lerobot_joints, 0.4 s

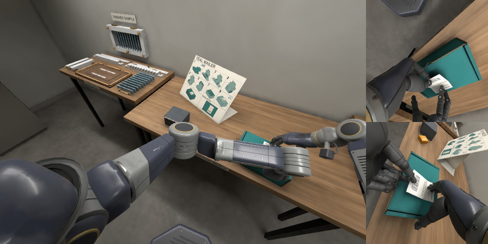R joints 50 62 -61 69 75 -84 -50, 554 -287 101, -5 -12 -99, 51 85 -13, 96, tips 15 -12 123, 21 106 124, 5 104 126, -12 107 122, -28 105 102. L joints -24 71 -78 61 43 -76 -107, 505 -223 108, 87 -25 -42, 43 0 90, 0, tips 15 -43 124, 17 -54 126, 6 -45 63, -10 -43 56, -22 -42 51. Torso joints 566. Base. Head 20 46. Camera 106 26 629, 65 24 -72, 34 -94 0
{"right_j1.pos": 49.7, "right_j2.pos": 62.4, "right_j3.pos": -61.1, "right_j4.pos": 69.5, "right_j5.pos": 75.2, "right_j6.pos": -84.1, "right_j7.pos": -50.1, "right_grip.pos": 100, "right_thumb_x.pos": 15.2, "right_thumb_y.pos": -12.4, "right_thumb_z.pos": 123.0, "right_index_x.pos": 20.9, "right_index_y.pos": 105.6, "right_index_z.pos": 124.2, "right_middle_x.pos": 4.5, "right_middle_y.pos": 103.9, "right_middle_z.pos": 125.9, "right_ring_x.pos": -12.5, "right_ring_y.pos": 106.9, "right_ring_z.pos": 121.6, "right_little_x.pos": -28.3, "right_little_y.pos": 104.7, "right_little_z.pos": 102.1, "left_j1.pos": -23.7, "left_j2.pos": 71.3, "left_j3.pos": -77.7, "left_j4.pos": 60.6, "left_j5.pos": 43.0, "left_j6.pos": -76.0, "left_j7.pos": -106.7, "left_grip.pos": 0, "left_thumb_x.pos": 15.1, "left_thumb_y.pos": -42.6, "left_thumb_z.pos": 124.2, "left_index_x.pos": 16.6, "left_index_y.pos": -53.7, "left_index_z.pos": 125.6, "left_middle_x.pos": 6.5, "left_middle_y.pos": -44.9, "left_middle_z.pos": 62.8, "left_ring_x.pos": -10.1, "left_ring_y.pos": -43.2, "left_ring_z.pos": 55.7, "left_little_x.pos": -21.8, "left_little_y.pos": -41.7, "left_little_z.pos": 51.0, "t1.pos": 565.9, "forward.pos": 0.0, "left.pos": 0.0, "turn_left.pos": 0.0, "pan.pos": 19.9, "tilt.pos": 45.8}

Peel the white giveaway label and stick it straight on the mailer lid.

{"right_j1.pos": 48.4, "right_j2.pos": 62.8, "right_j3.pos": -62.3, "right_j4.pos": 67.6, "right_j5.pos": 74.2, "right_j6.pos": -84.6, "right_j7.pos": -49.7, "right_grip.pos": 100, "right_thumb_x.pos": 14.4, "right_thumb_y.pos": -11.6, "right_thumb_z.pos": 122.6, "right_index_x.pos": 20.7, "right_index_y.pos": 105.6, "right_index_z.pos": 124.2, "right_middle_x.pos": 2.5, "right_middle_y.pos": 112.6, "right_middle_z.pos": 125.9, "right_ring_x.pos": -12.5, "right_ring_y.pos": 107.0, "right_ring_z.pos": 121.6, "right_little_x.pos": -28.6, "right_little_y.pos": 104.8, "right_little_z.pos": 102.3, "left_j1.pos": -23.7, "left_j2.pos": 71.4, "left_j3.pos": -77.6, "left_j4.pos": 60.5, "left_j5.pos": 43.2, "left_j6.pos": -76.0, "left_j7.pos": -106.8, "left_grip.pos": 0, "left_thumb_x.pos": 14.9, "left_thumb_y.pos": -35.0, "left_thumb_z.pos": 124.4, "left_index_x.pos": 15.5, "left_index_y.pos": -61.2, "left_index_z.pos": 125.3, "left_middle_x.pos": 6.5, "left_middle_y.pos": -44.9, "left_middle_z.pos": 63.7, "left_ring_x.pos": -10.1, "left_ring_y.pos": -42.8, "left_ring_z.pos": 56.6, "left_little_x.pos": -21.3, "left_little_y.pos": -41.1, "left_little_z.pos": 51.1, "t1.pos": 565.1, "forward.pos": 0.0, "left.pos": -0.1, "turn_left.pos": 0.0, "pan.pos": 19.8, "tilt.pos": 45.9}
